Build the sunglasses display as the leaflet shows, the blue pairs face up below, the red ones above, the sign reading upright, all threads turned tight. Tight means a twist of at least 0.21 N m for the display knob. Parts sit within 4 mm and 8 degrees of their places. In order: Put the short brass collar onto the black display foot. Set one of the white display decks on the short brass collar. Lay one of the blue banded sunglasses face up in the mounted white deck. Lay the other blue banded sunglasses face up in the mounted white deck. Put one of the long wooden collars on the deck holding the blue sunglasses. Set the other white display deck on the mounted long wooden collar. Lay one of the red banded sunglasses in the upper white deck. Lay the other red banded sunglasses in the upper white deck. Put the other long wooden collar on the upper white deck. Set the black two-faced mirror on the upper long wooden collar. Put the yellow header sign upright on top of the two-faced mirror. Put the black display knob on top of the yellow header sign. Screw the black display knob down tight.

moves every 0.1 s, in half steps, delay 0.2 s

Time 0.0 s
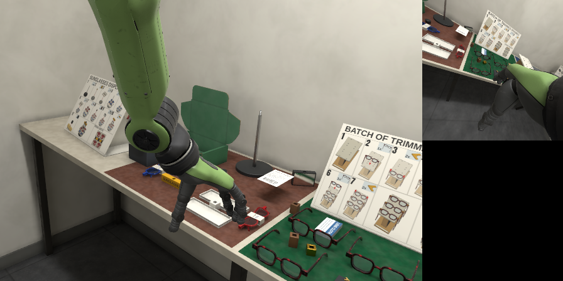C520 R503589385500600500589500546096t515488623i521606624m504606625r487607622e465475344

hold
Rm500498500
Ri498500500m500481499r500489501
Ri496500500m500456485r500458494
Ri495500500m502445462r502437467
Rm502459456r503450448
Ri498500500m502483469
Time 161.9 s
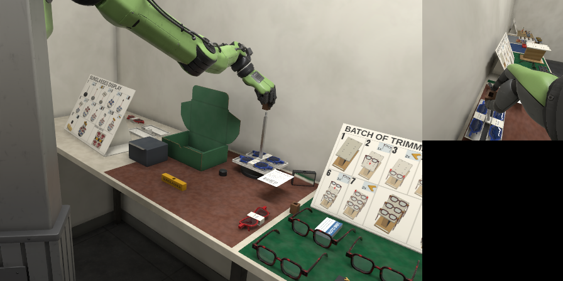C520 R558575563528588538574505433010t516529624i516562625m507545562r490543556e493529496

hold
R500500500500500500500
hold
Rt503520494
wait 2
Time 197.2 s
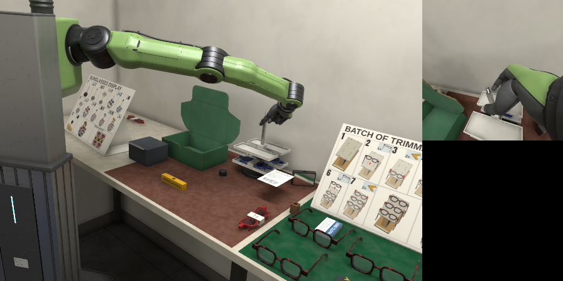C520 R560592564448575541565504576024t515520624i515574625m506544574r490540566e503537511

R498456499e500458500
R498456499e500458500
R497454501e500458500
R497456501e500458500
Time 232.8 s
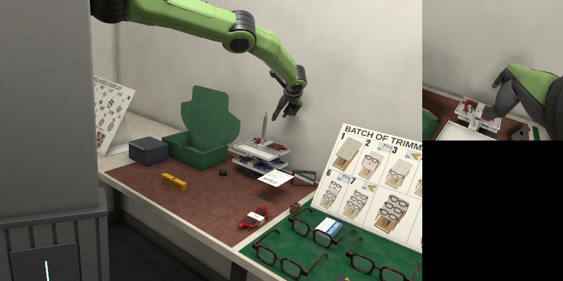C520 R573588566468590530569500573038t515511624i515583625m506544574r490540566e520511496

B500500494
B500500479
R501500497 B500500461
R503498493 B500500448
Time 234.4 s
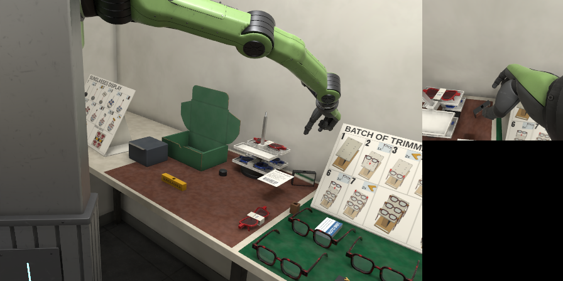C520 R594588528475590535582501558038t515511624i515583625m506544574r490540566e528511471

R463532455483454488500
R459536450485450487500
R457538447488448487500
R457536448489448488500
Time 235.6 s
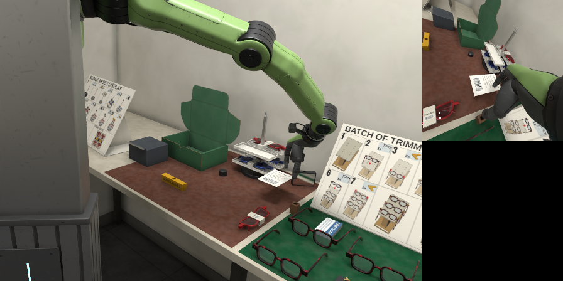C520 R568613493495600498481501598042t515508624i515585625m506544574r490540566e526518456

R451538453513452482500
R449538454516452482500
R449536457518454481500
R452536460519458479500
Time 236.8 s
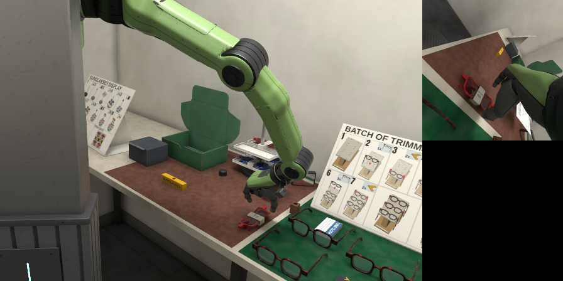C520 R546630475520593530420498560042t515508624i515585625m506544574r490540566e519526439

R485508490
R474516481
R467526476503500497500
R468534475504502493500
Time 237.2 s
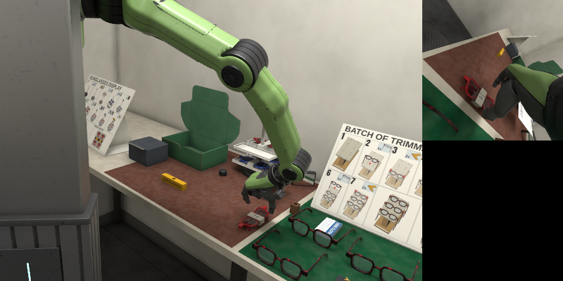C520 R544632473520593530420498560042t515508624i515585625m506544574r490540566e519526438

R477534484507502490500
R485530492509502492500
R494524497507504493500
R500516500504502493500
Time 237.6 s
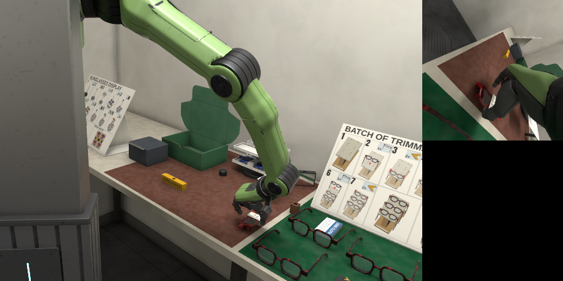C520 R538638469525591534421499561042t515508624i515585625m506544574r490540566e514531433

R500508500
hold
hold
Rt500505500i500495500
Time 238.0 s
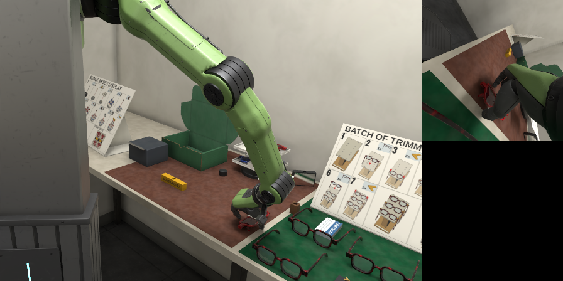C520 R538641469529588536422500562042t515508624i515585625m506544574r490540566e511535432

Ri500494500
Rt500505500
Rt500504500i500495500
Rt500503500i500495500
Rt500503500i500495500
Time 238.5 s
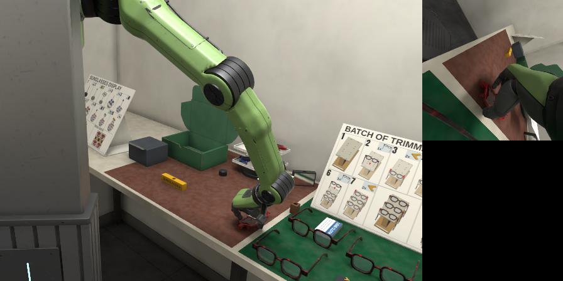C520 R538641469529589536422500562035t515512624i515580625m506544574r490540566e511535432

Rt500504500i500495500
Rt500504500i500496500
Rt500504500i500496500
Rt500502500i500497500
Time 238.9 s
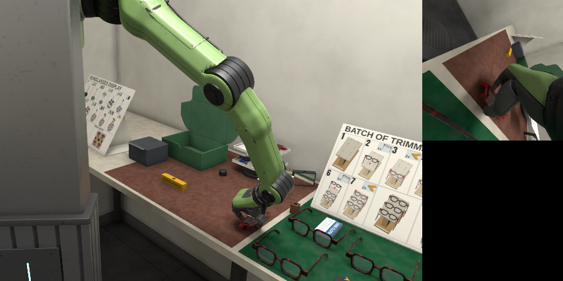C520 R538641469529589536422500562027t515517624i515574625m506544574r490540566e511535432

Rt501507499i501493499m500500498r500500498
Rt501512498i501488497m500500497r500500497
Rt501513498i501488497m500500497
Rt500514497i501487497m500500497r500500497
Rm500500497r500500497
Rt501514498m500500497
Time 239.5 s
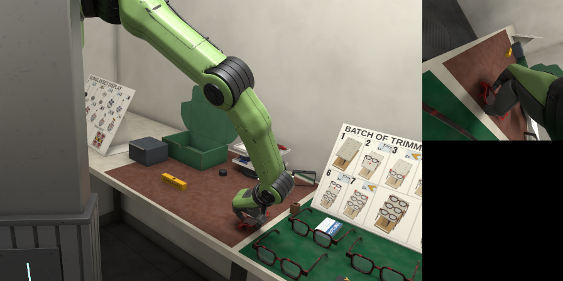C520 R538641469529589536422500562025t515518624i515572625m507544571r490540563e511535432

Rm500500497r500500497
hold
R500490500m500500497r500501497e500490500
R500472500e500474500
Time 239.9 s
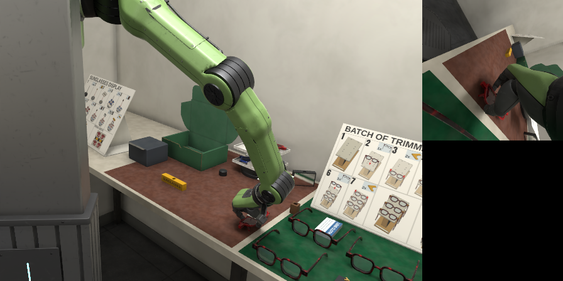C520 R538641469529589536422500562024t515518624i515572625m507544567r490540560e511535432

R499458501m500500497r500501498e501460501
R497450500e503452500
R497450500e503454500
R499460499m500501499r500502499e497460500
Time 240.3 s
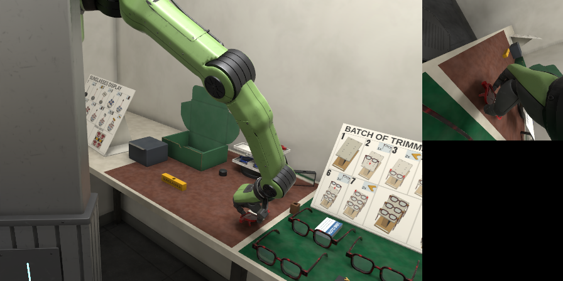C520 R538636469529589536422500562024t515518624i515572625m507544564r490541557e511530432

R500476500e497476500
hold
hold
R500500500
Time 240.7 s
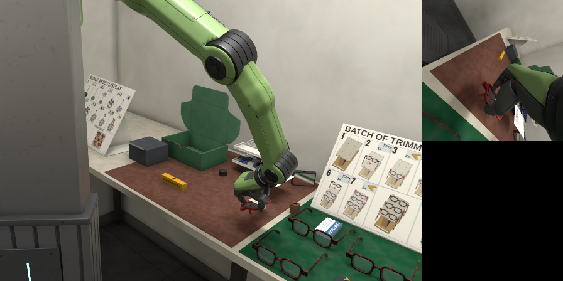C520 R538628469529589536422500562025t515518624i515572625m507545563r490543556e511521432

hold
hold
R499496501
R500484500e500486500
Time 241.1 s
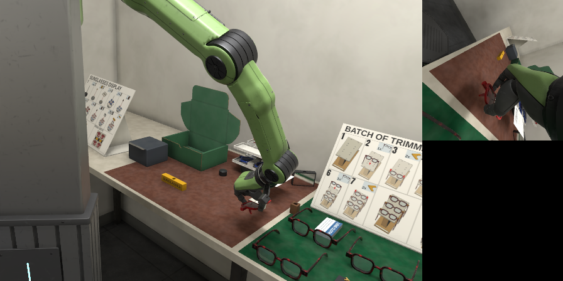C520 R538628469529589536422500562025t515518624i515572625m507545562r490544555e511521432

R500474500e500474500
R499472499e500472500
R497482500e500482500
hold
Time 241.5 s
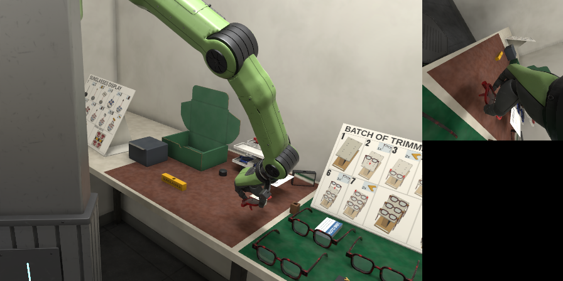C520 R538623469529589536422500562025t515518624i515572625m507545562r490544555e511517432

hold
hold
hold
R497498503499502501500
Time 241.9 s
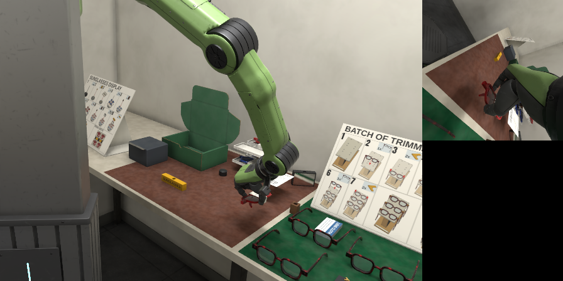C520 R538623469529589536422500562025t515518624i515572625m507545562r490544555e511516432

R482500516493508507500
R465504530487514512500
R449506545481520515500
R439506554480526513500t500514498
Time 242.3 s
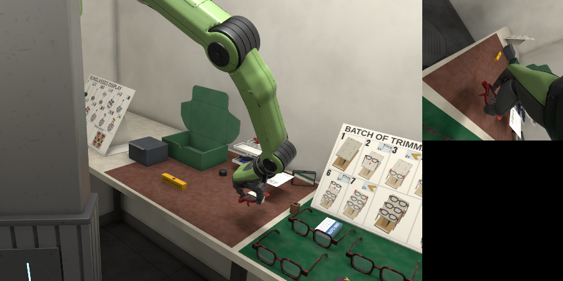C520 R536623471527591532424500565025t515518624i515572625m507545562r490544555e512515432

R436506560481530512500
R438502560483532508500
R444496563486532502500
R450490563487532498500
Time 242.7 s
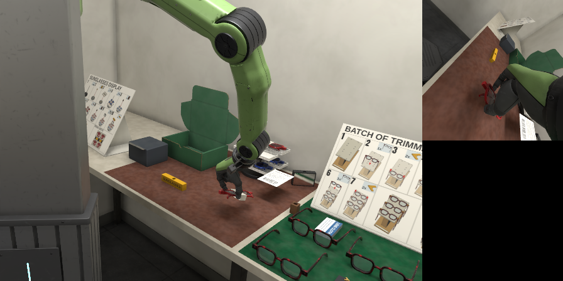C520 R522625482522597513439504579025t514518624i515572625m507545562r490544555e515511433

R458486564490534495500
R467482564493534496500
R475476567496536493500
R485470569498538489500
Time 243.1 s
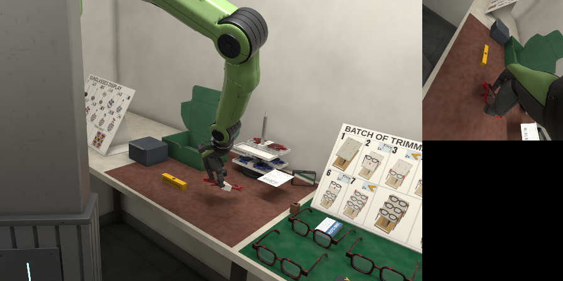C520 R512622495525597498461512591025t514518625i515572625m507545562r490544555e516511436

R496466572499542487500
R506464574503544486500
R520462577505546485500
R533460579506548483500
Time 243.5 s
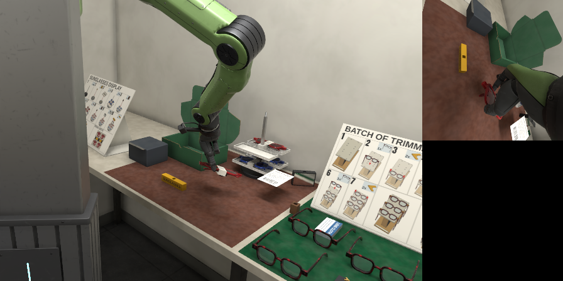C520 R510614512531594487496515599025t514518625i515572625m507545562r490544555e515516442

R545462581508548482500
R556464584508548482500
R569468586508548485500
R579472585509548489500
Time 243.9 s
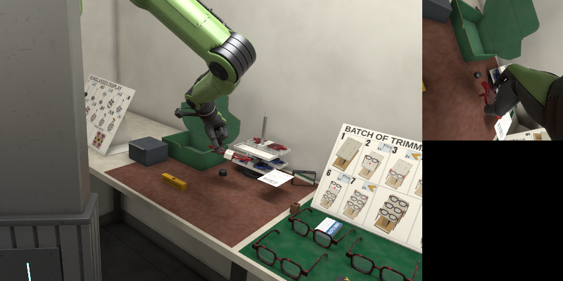C520 R517607527536591481529508595025t514518625i515572625m507545562r490544555e513524449

R583482581509546492500
R585488574506542495500
R573494558504532499500
R555498539503522500500
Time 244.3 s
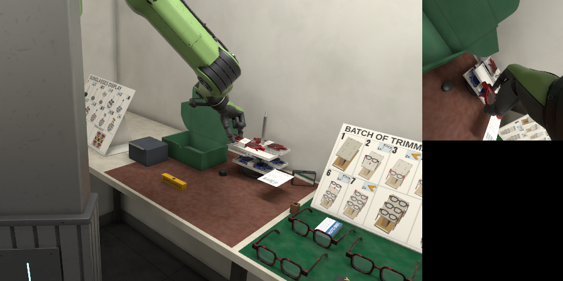C520 R535603547534590473564499577025t514518625i515572625m507545562r490544555e505536471

R532498517500512500500
R513496502
R504498496501500499500
hold
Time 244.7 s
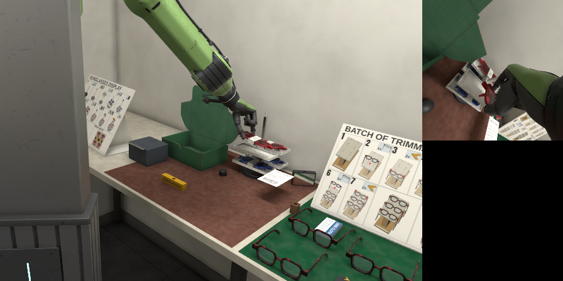C520 R543603553530590470572499569025t514518625i515572625m507545562r490544555e503537479

R500498500
R501500504
R508512517500498503500
R510522531500498506500
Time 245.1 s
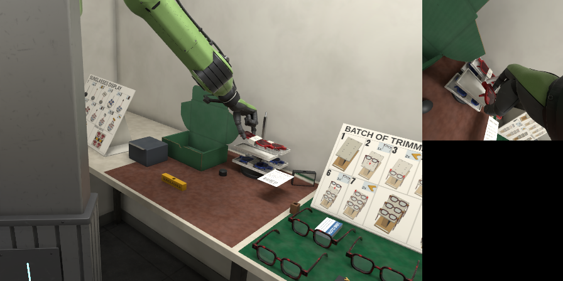C520 R543603553530591470572499569025t514518625i515572625m507545562r490544555e503537479

R510526537498496507500
R506524536498496507500
R502516526
R499510514500498503500
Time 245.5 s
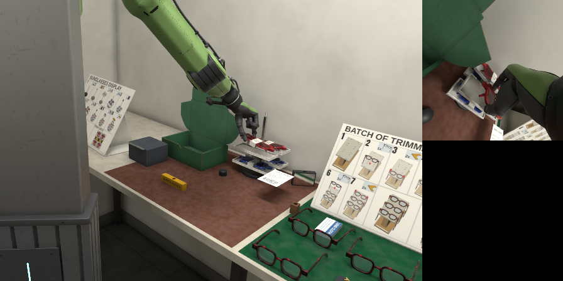C520 R545608559527591470571502571025t514518625i515572625m507545562r490544555e499538486

R500504506
hold
hold
hold
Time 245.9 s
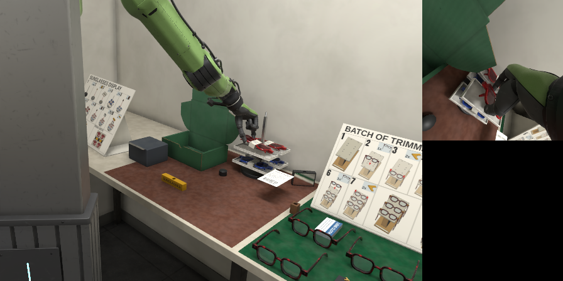C520 R545610562525592470570504571025t514518625i515572625m507545562r490544555e497538492

hold
hold
R500498497
hold
hold
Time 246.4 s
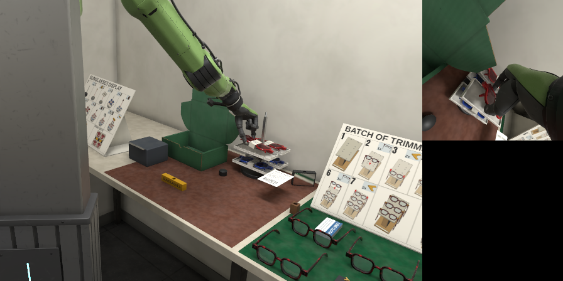C520 R545610562525592470570504571025t514518625i515572625m507545562r490544555e497539492

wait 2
R500500500
R500502500
R499504501
R499506501t502514497i502488498e500508500
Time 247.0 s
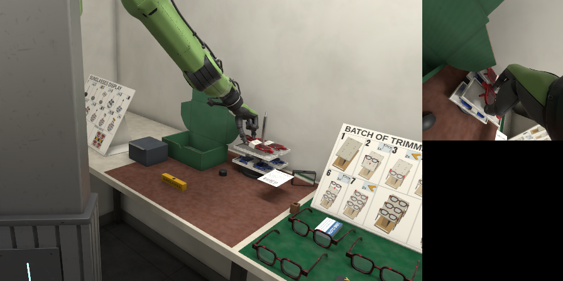C520 R545610562526592470570504571025t514518625i515572625m507545562r490544555e497538491

R500508500e501512499
R500508500e501510499
R500506500e500508500
R499508499e500508500
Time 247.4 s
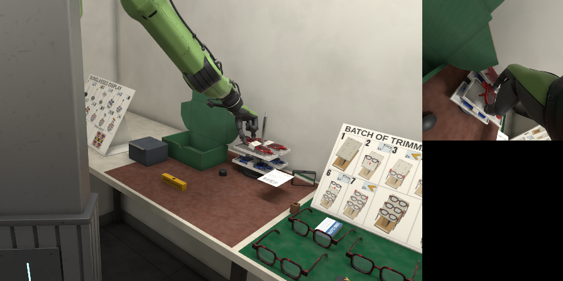C520 R545611562526592470570504571025t515519624i516573625m507545562r490544555e497540492

R499508499e500508500
R500508500e500508500
R500508500e499508501
R499508501e500508500
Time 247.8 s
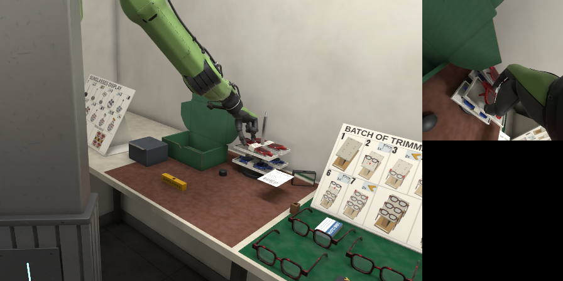C520 R545613562526592470570504571024t515519624i516573625m507545562r490544555e497542491

R499506501
R500504500
R500504500
hold
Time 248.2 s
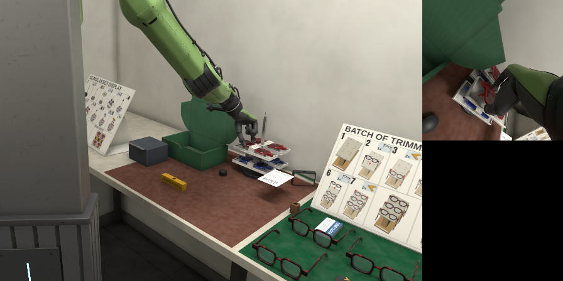C520 R545615562526592470570504571024t515519624i516573625m507545562r490544555e497544492

hold
hold
Rt501507499i501492499
Rt500501500i500499500
Rt500499500i500501500
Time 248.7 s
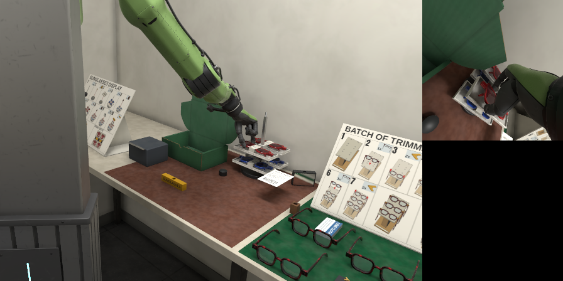C520 R545615562525592470570504572025t515519624i516573625m507545562r490544555e497544492

Rt500498500i500503500
Rt500497500i500503500
Rt500493500i500507500m500499502r500499502
Rt500495500m500499507r500498506
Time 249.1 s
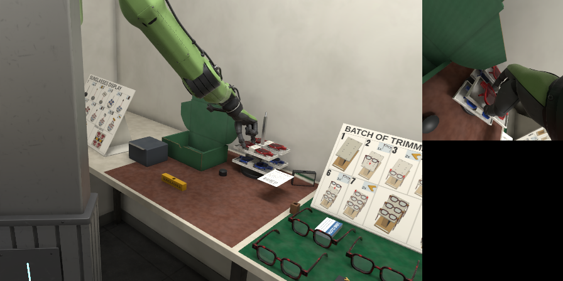C520 R545615562525592470570504572028t515517624i516575626m507545562r490544555e497544492

Rm500499508r500497506
Rt500499500m500499507r500498507
Ri499501500m500500505r500499505
hold
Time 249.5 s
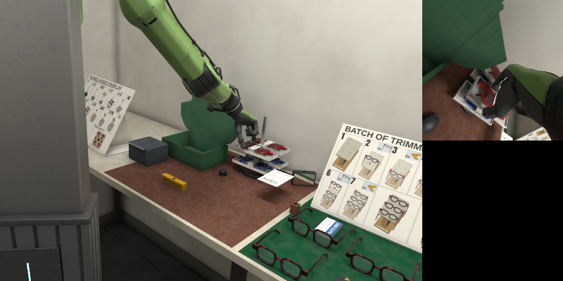C520 R545615562525592470570504572036t515512624i516582626m507543570r490540562e497544492

Rm500500502
Rr500500501
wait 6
R495488488504500496500
R489476477510500493500
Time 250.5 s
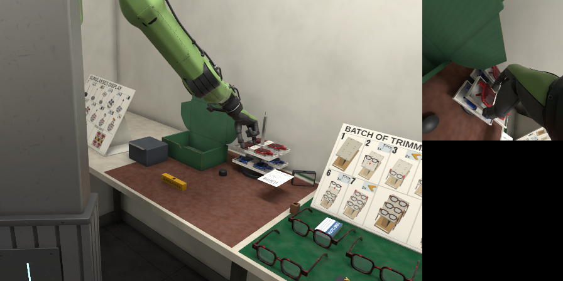C520 R545615562525592470570504572036t515511624i515582626m507543574r490540566e497544492

R479470462516496493500
R465470448520492495500
R453482435523486501500
R443496427524480511500
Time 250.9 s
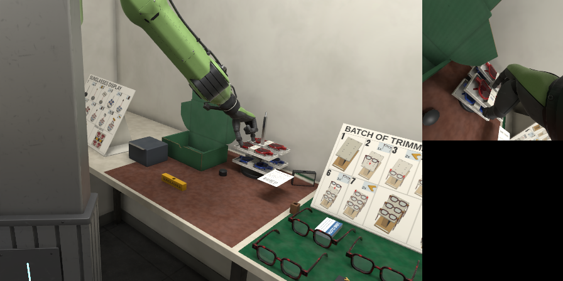C520 R542610556529593479568495573036t515511624i515582626m507543574r490540566e502543481

R450516423522476521500
R464534427517474530500
R484540430512476533500
R502536435507482531500
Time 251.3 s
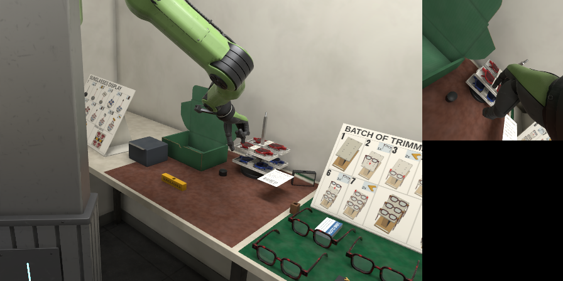C520 R531610541521598499557489582036t515511624i515582626m507543574r490540566e514530459

R521528437503486530500
R533520439503486527500
R545510442502488526500
R553502442502490526500
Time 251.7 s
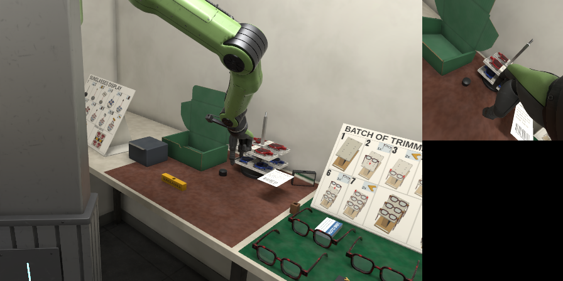C520 R532618528498600505547496588036t515511624i515582626m507543574r490540566e520519452

R563492441502492523500
R569482442501494521500
R574468442502496520500
R580456439502498517500
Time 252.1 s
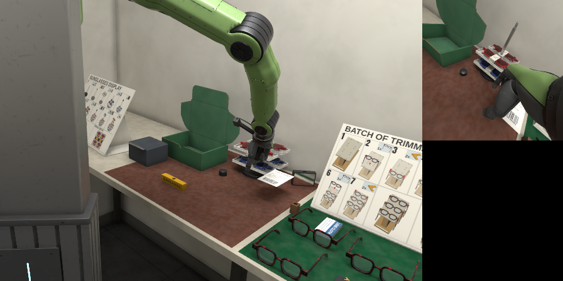C520 R545617515479598506541503591036t515511624i515582626m507543574r490540566e522513452

R583446439504502513500
R581438441505506512500
R581434443507512507500
R580438448507520504500
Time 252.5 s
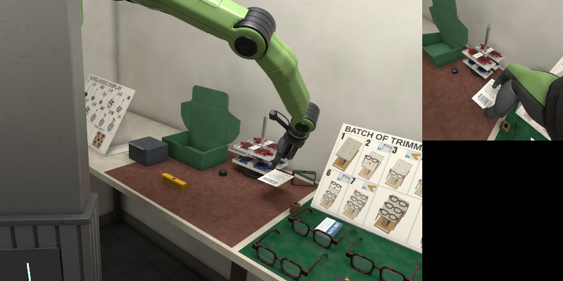C520 R562607502467594508540506591036t515511624i515582626m507543574r490540566e524510454

R569456463507526499500
R555478476507528496500
R530492491503518497500
R510498499
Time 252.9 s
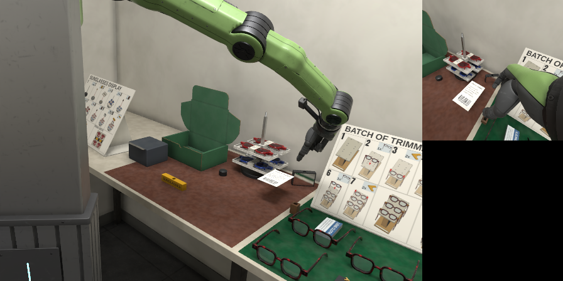C520 R580595492468593520556501583036t515511624i515582626m507543574r490540566e523514456

hold
hold
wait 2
R500508500e500508500
R500520500e500522500
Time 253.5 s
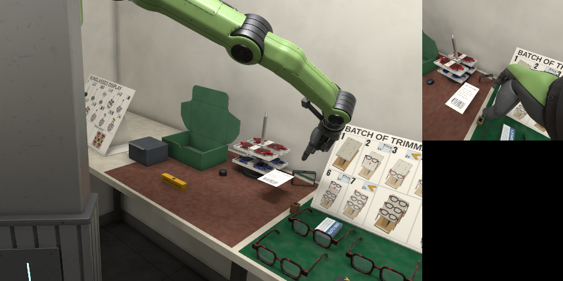C520 R582595492470593521558501581036t515511624i515582626m507543574r490540566e523514456

R500534500e500534500
R500544500e499544499
R500554500e499550499
R500558500e497550497
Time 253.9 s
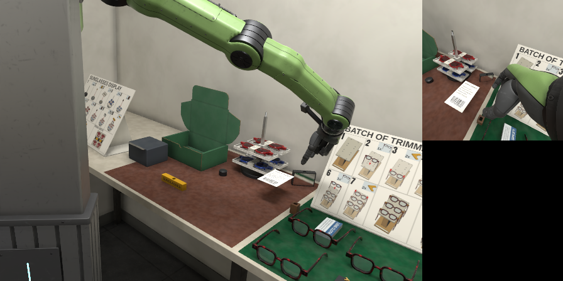C520 R581599492470593521558501581036t515511624i515582626m507543574r490540566e523518456

R500550500e499548499
R503544500e500544500
R503544500e500544500
R503546500e500546500
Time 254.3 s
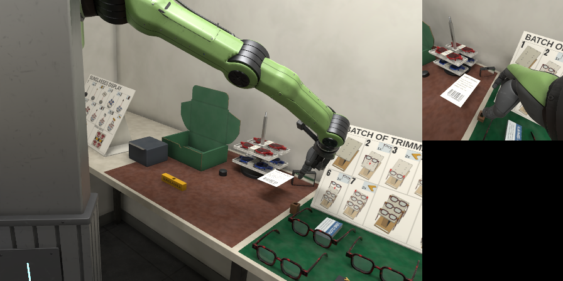C520 R581612492470593521559501581036t515511624i515582626m507543574r490540566e523531456

R503544500e500546500
R503544500e500544500
R503538500e501542501
R500528500e501534501
